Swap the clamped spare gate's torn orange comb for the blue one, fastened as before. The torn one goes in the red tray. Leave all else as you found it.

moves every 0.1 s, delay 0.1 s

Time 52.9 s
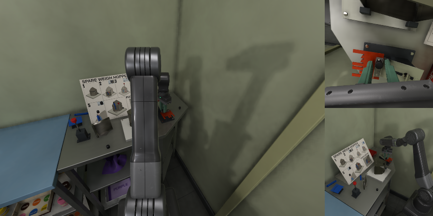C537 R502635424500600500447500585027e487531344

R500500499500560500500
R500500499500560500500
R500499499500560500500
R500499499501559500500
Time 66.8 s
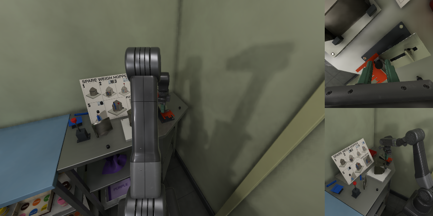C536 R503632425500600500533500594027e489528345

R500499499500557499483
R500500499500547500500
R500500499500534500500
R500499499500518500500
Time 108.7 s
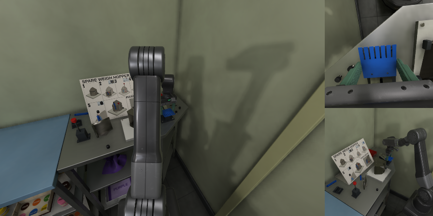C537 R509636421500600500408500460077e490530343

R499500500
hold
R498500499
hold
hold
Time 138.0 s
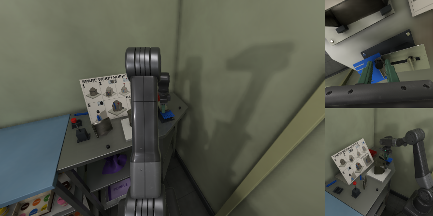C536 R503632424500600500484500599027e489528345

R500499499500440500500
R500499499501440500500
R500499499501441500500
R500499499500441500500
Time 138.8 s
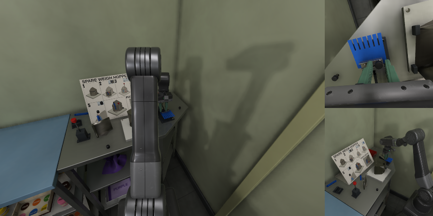C536 R503632425499600500407499462027e489528345

R500499499501441500500
R499499498500440500500
R499499499500440500500
R500499499501440500500
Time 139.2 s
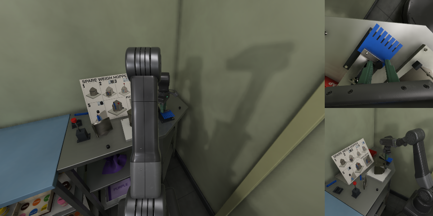C537 R502635424500600500471500404027e488531344

R500499499501441500500
R500499499500441499500
R500499499500440499500
R499500499500442500483
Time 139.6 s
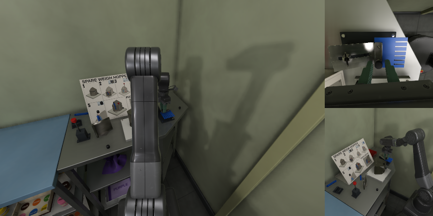C537 R502634424500600500557500418027e487531344

R500499499501453500500
R500499499501467500500
R500499499500482500500
hold
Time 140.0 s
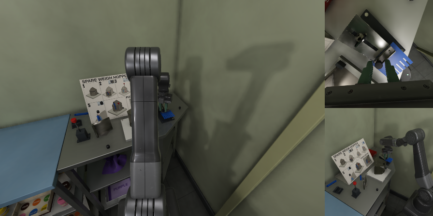C536 R503632425500600500597500475027e489528344

hold
hold
R500499499500500500493
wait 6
R500500499500513500500
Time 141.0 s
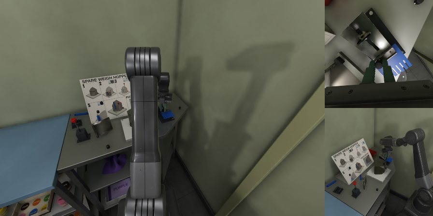C537 R502635424500600500598500480017e488531344

R500500499500527500500
R500500499500541500500
R500500499500553500500
R501500499500558500500
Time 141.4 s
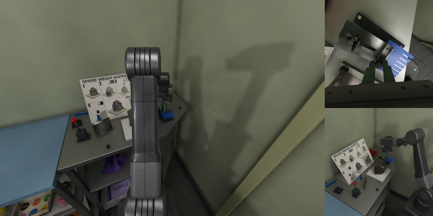C537 R502635424500600500584500445017e488531344

R501500499500559500500
R501500499500560500500
R501500499500560500500
R501500499500560500500
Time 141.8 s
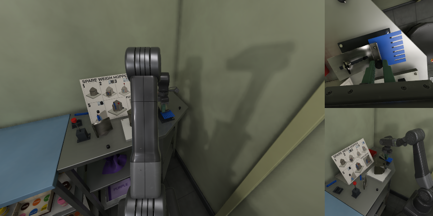C537 R501635422500600500511500401017e486531342

R501500499500560500500
R501500499500560500500
R501500499500559501500
R501500499500559501500
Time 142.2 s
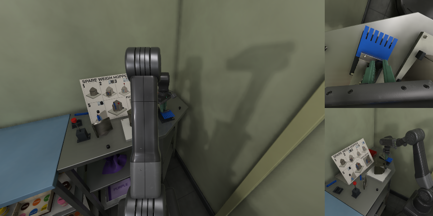C537 R501635422500600500429500430017e486531342

R500500499500560500500
R500500499499560500500
R500500499499560500500
R501500499500560500500
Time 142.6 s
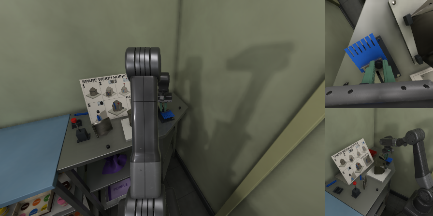C537 R502635424500600500401500512017e488531344

R500500499500559500500
R500500499500559500500
R500500499500560500500
R500500499500560500500
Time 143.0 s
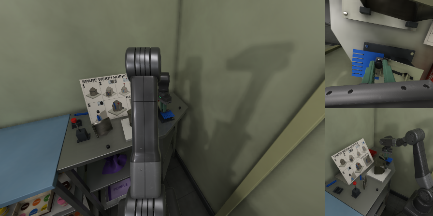C537 R502635424500600500447500585017e488531345

R500500499500560500500
R500500499500560500500
R500500499500559500500
R500500499500559500500
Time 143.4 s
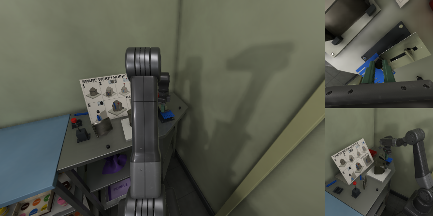C537 R503635424500600500534500594017e488531344

R500500499500558500510
R500500499500547500500
R500500499500533500500
R500500499500518500500
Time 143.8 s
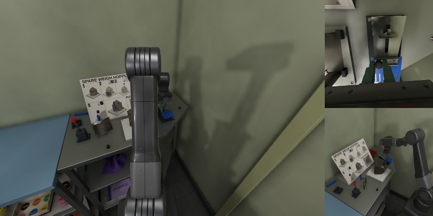C535 R503631426500600500591500541017e489527346

hold
hold
R500499499
hold
hold
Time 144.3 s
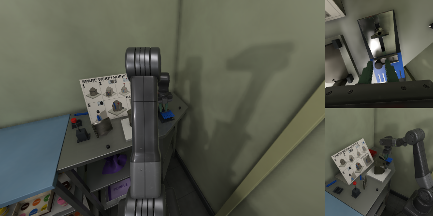C537 R503635424500600500597500525027e487531344

R500499499500488500500
R500499499500474500500
R500499499500459500500
R499499499500447500500
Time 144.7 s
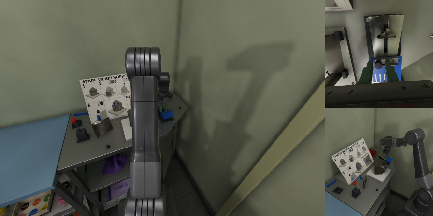C537 R503635424500600500587500549027e488531344

R499499499500441500500
R500499499500440500500
R500500499500441500500
R500500499500441500500
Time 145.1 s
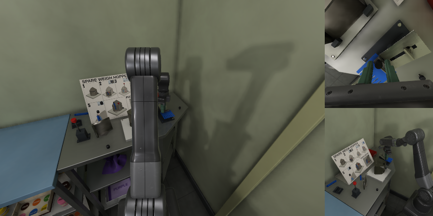C536 R503632425500600500517500598027e489528345

R500499499500440500500
R500499499500440500500
R500499499500440500500
R499499499500440500500
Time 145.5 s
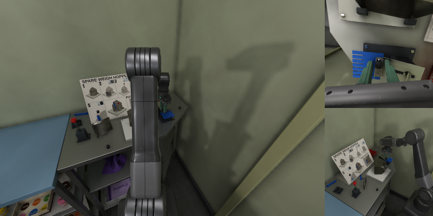C537 R503635424500600500434500575027e488531344

R499499499500441500500
R500499499500441500500
R500500499500440500500
R500500499500440500500
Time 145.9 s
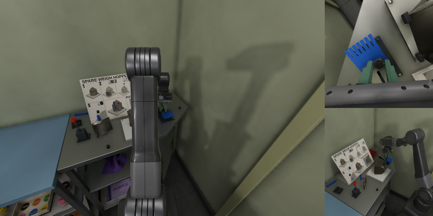C537 R503635424500600500400500496027e488531344

R500499499500441500500
R500499499500441500500
R500499499501440500500
R499499499501440500500
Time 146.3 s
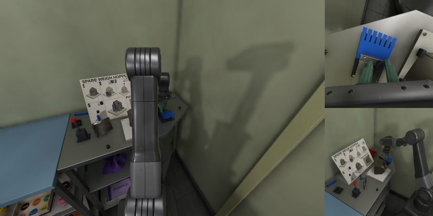C537 R503635424500600500441500419027e488531345

R499499498500441500500
R500499499500441500500
R500499499500440500500
R500500499501440500500
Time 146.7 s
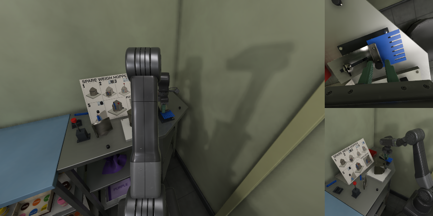C536 R503632425500600500527500404027e489528345

R500500499501440500500
R500499499500443500483
R500499499500453499500
R500499499501466500500
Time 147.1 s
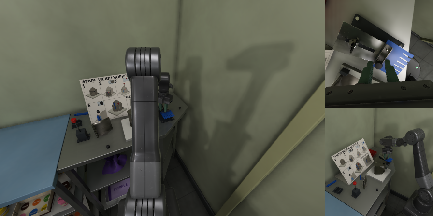C537 R503635424500600499590500457027e488531345

R499499499501482500500
hold
hold
R500499498500500500493
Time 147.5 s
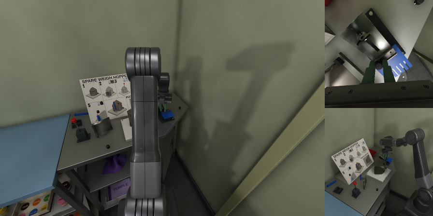C536 R503632425500600500598500480017e489528345

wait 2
R500499498500512500500
R500499498500527500500
R500499498499542500500
R500499498499554500500
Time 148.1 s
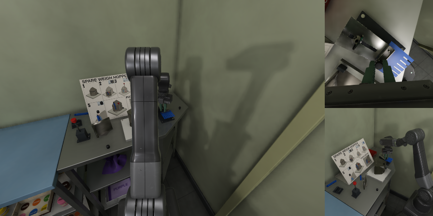C536 R503632425500600500589500455017e489528345

R500499499500559500500
R500499499500560500500
R500499499500560500500
R500499499500559501500
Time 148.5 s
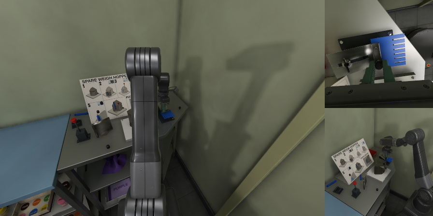C536 R503632425500600500522500402017e489528345

R500499499500559501500
R500499499500560500500
R500499499500560500500
R500499499500560500500
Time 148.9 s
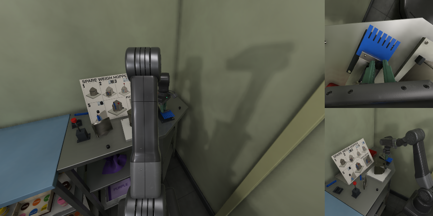C537 R503635424500600500437500422017e488531344

R500499499499560500500
R500499499500559501500
R500499499500559501500
R500499499500560500500
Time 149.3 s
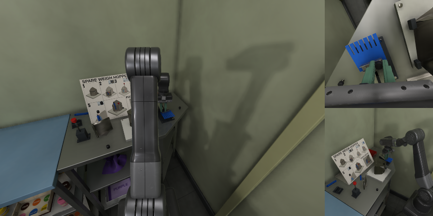C536 R503632425500600500400500500017e489528345

R500499500500560500500
R500499499500560500500
R501499499500560500500
R501499499500559500500
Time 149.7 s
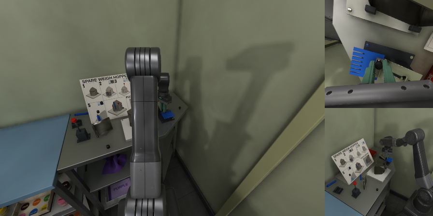C535 R503632426500600500437500578017e489528346

R501499499500559500500
R501499499500560500500
R501499499500560500500
R501499499500560500500
